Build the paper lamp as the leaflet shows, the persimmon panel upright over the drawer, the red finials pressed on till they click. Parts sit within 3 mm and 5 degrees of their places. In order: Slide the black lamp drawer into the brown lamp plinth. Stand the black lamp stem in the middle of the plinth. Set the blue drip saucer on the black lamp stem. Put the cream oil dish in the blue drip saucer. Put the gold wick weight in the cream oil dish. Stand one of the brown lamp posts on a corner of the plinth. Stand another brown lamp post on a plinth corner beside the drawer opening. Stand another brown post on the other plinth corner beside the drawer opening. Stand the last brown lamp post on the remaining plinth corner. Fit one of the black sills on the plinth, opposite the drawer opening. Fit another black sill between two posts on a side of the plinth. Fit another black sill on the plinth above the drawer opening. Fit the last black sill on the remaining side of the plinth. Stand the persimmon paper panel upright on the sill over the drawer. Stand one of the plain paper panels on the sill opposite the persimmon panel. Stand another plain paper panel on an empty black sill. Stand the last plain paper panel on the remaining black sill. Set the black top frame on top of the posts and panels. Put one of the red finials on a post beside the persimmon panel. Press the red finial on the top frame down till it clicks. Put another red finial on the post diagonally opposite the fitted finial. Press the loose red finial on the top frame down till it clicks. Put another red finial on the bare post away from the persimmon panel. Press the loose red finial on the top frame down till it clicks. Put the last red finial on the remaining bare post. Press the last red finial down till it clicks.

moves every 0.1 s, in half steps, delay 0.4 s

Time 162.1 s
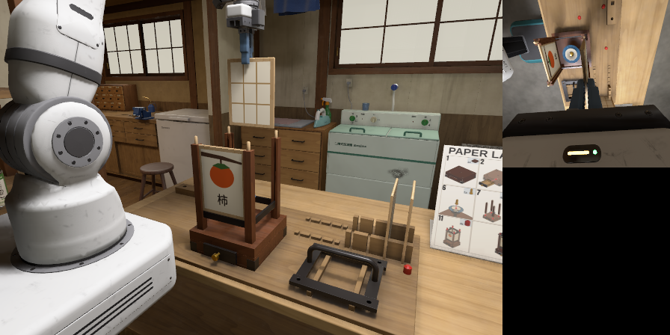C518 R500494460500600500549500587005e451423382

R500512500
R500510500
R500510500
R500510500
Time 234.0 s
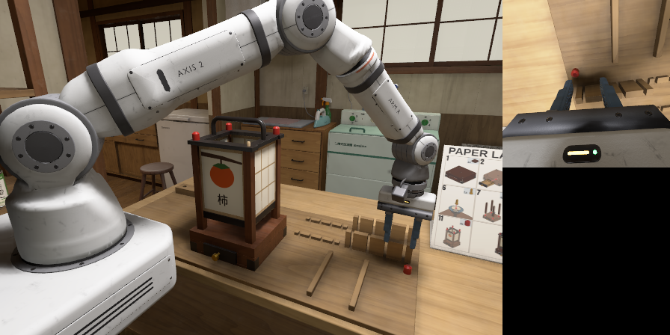C518 R590599408499600500416499554045e521479385

hold
hold
R501518503
R501538503
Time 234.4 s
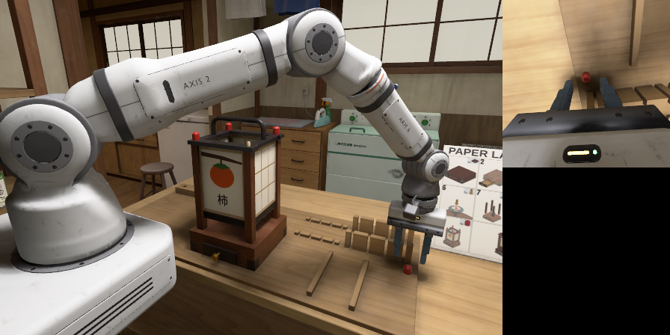C518 R594605406499600500416500554045e525488384

R501548503
R502540501
R500522500
hold
hold
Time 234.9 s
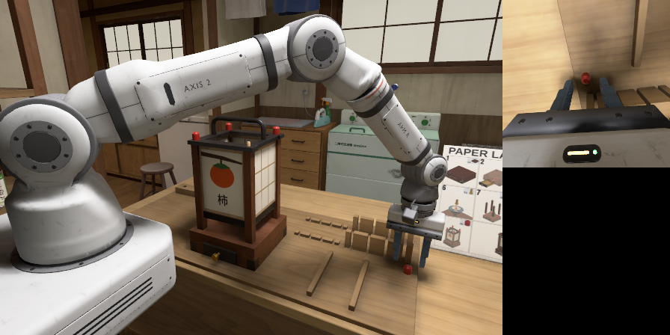C518 R594609406500600500416500554045e526491385

R500500500500500500460
R500500500500500500460
R498500499500500500460
R500500500500500500463
R500500500
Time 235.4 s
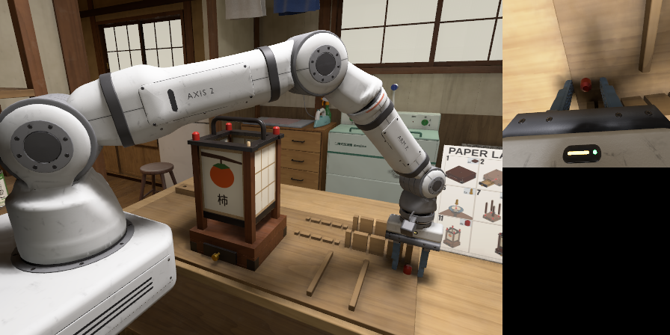C518 R594614406500600500416500554045e527495385

hold
hold
hold
R496466500
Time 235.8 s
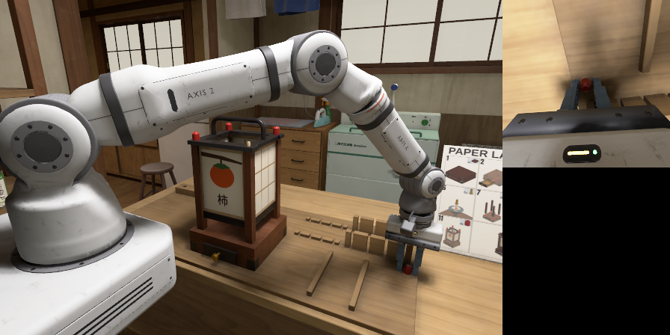C518 R594614406500600500416500554019e527495385

R488430502
R468400503
R444392504
R425388507
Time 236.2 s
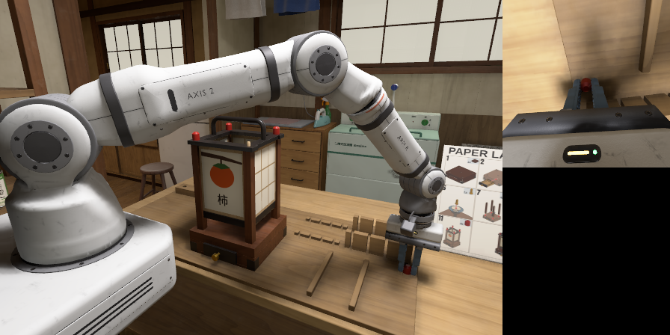C518 R594614406499600500416500554017e527495385

R414392506
R412396507
R411396509
R410396511
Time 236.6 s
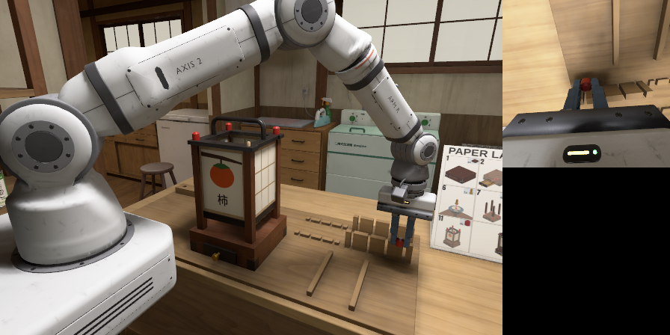C518 R585593407500600500416500554017e520477384

R408396510
R410396511
R409396513
R411396514
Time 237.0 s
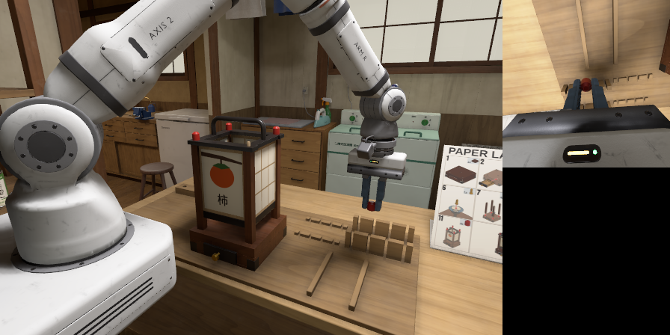C518 R567571409500600500416500554017e504453383

R409396513
R407398512
R405402513
R399410517
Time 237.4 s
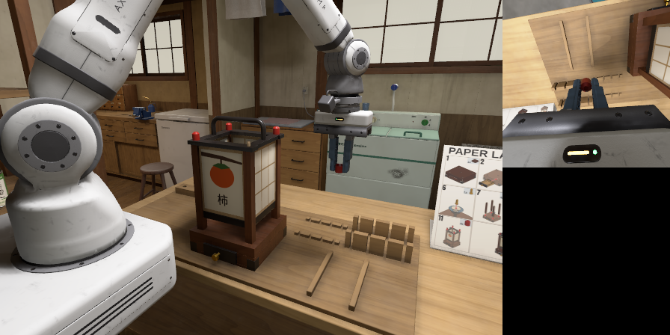C518 R548549412500600500416500554017e484435379

R392424516
R388456517
R391488516501500503500
R418520512
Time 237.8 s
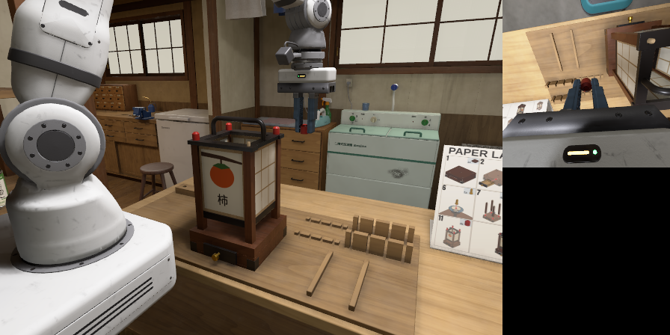C518 R528527415501600500416501554017e462424372

R449538506
R479530504
hold
R497500501
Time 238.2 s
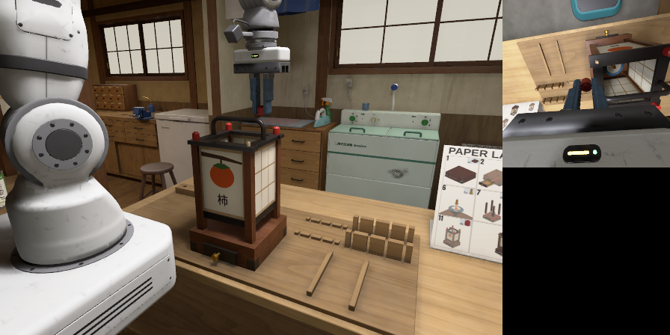C518 R505520418500600500416500554017e444419364

hold
hold
hold
R497524497
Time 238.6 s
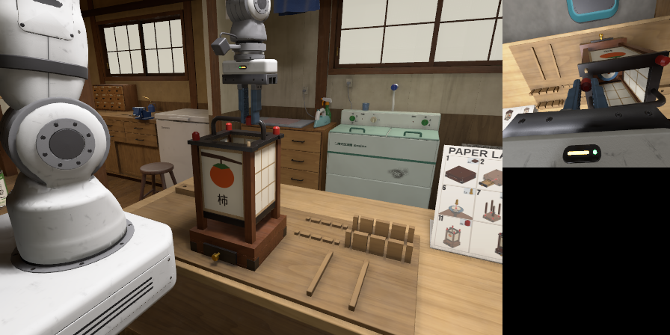C518 R501525418499600500416499554017e443419364

R493548495
R494548498
R498534499
R498524499
R501520498
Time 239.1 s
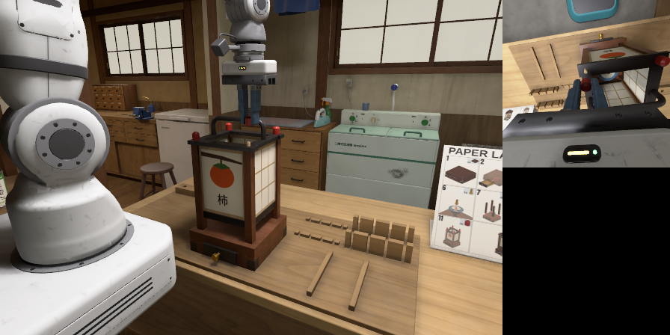C518 R500527418499600500416499554017e444419364

R500510500
R500502500
hold
hold
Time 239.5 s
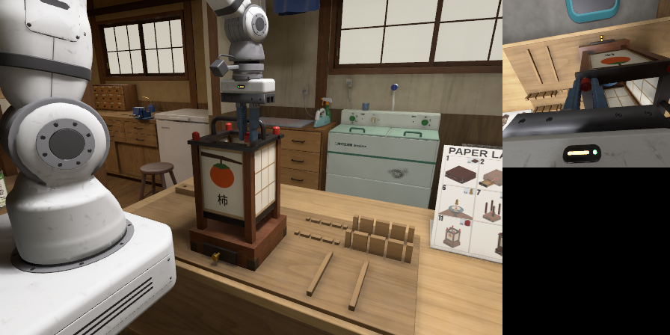C518 R500535418499600500416499554017e447420367

R500500500500500500510
R500500500500500500506
hold
hold
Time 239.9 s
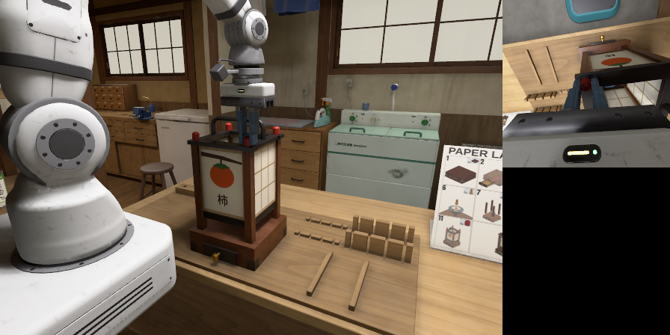C518 R500537418499600500416499554017e448420368

hold
hold
hold
hold
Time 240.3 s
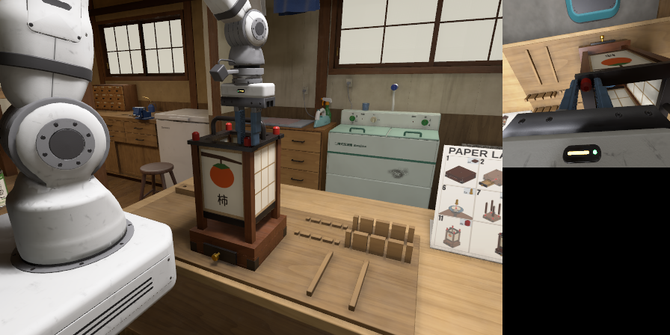C518 R500537418499600500416499554023e448420368

R500486500
R500472500
R498470499
R498476499498500499500
R500486500
hold
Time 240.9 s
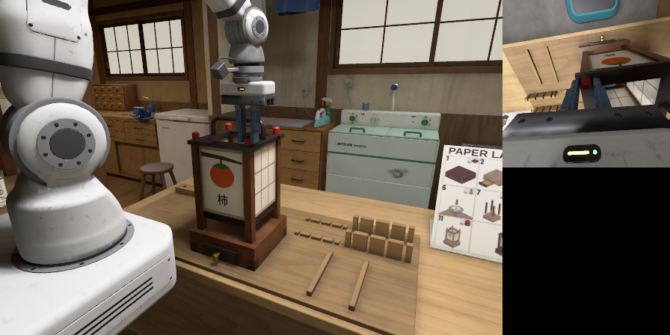C518 R500535418499600500416500554023e447420367

hold
R500500500500500500477
hold
hold
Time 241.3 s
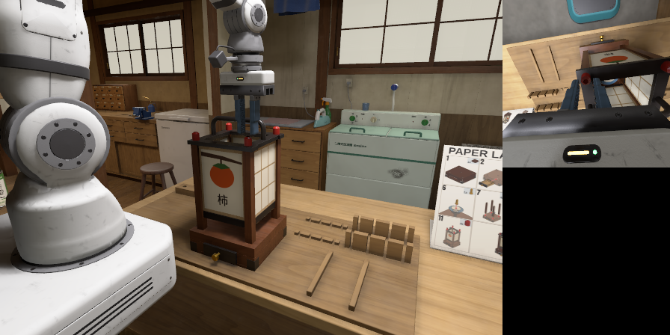C518 R499531418500600499416500554023e445419365

hold
hold
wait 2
R500508500
R500516500
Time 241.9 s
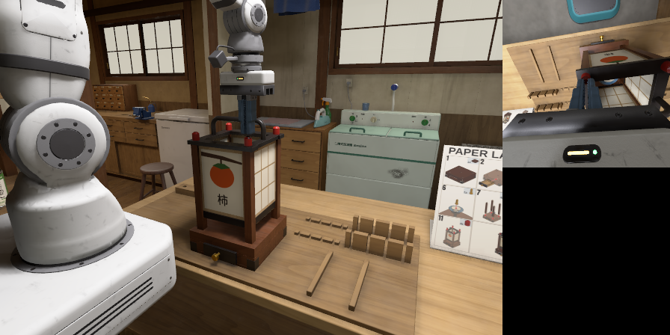C518 R499531418500600499416500554001e445419365

R500516500
R500512500
R498518499
R498522499
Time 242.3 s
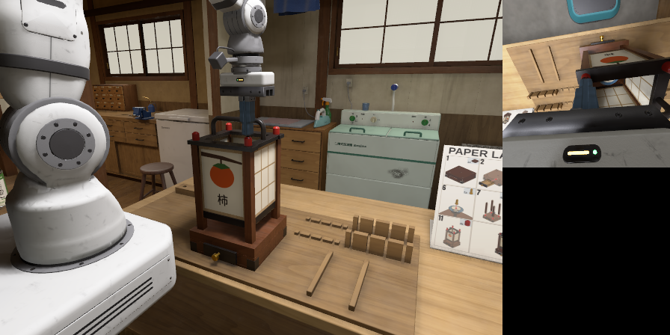C518 R499532418500600499416500554000e445419365

hold
hold
hold
R498492499
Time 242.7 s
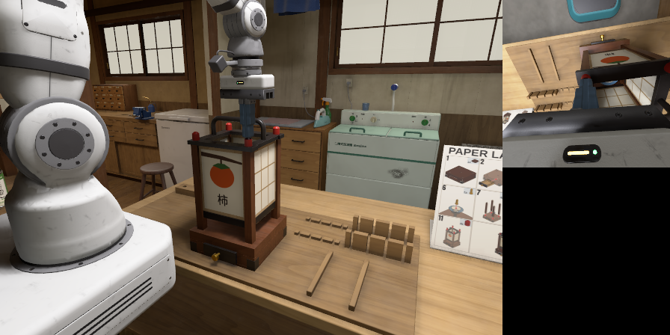C518 R500533418501600500416501554000e446419366

R497462497499500502540
R490422483500500500540
R479398463500500500540
R469400445500500500540
R467412440500500500540
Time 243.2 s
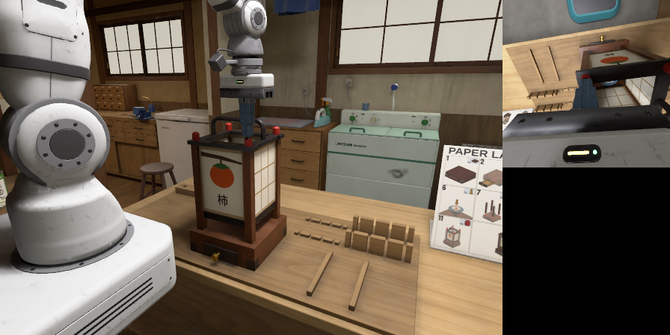C518 R499531418500600499416500554000e445419366

R472432449499500502540
R477452462499500502540
R489476480500500500535
hold
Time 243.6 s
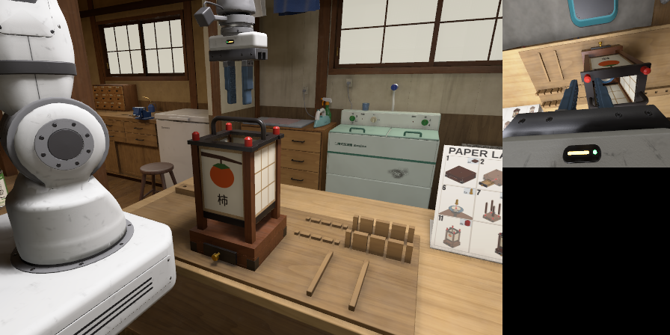C518 R495512409500600500416500554032e433418354

hold
hold
hold
hold
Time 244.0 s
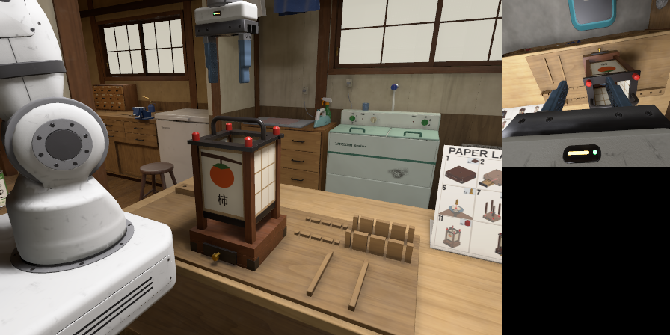C518 R491503403500600500416500554068e422419345

hold
hold
hold
hold
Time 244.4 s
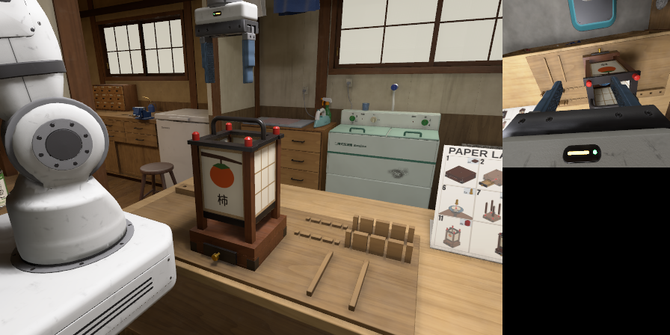C518 R491503403500600500416500554081e422419345

hold
hold
hold
hold
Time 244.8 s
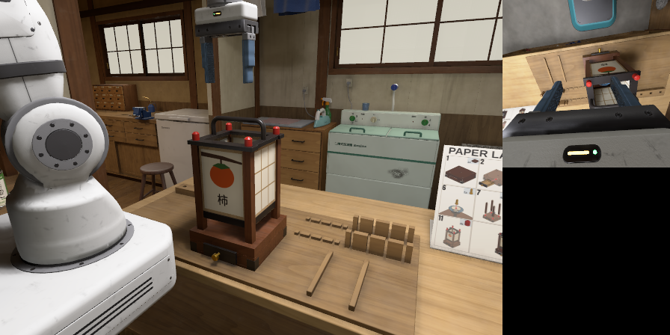C518 R491503403500600500416500554081e422419345

hold
hold
hold
hold
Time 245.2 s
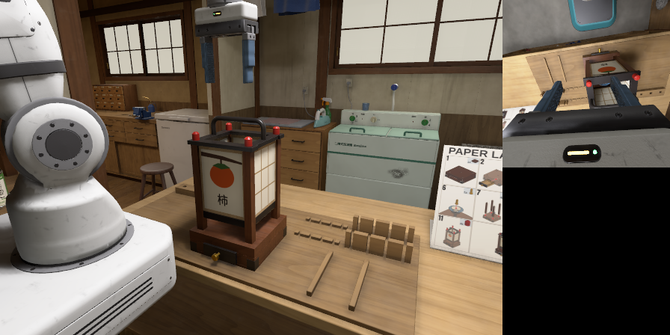C518 R491503403500600500416500554081e422419345

done
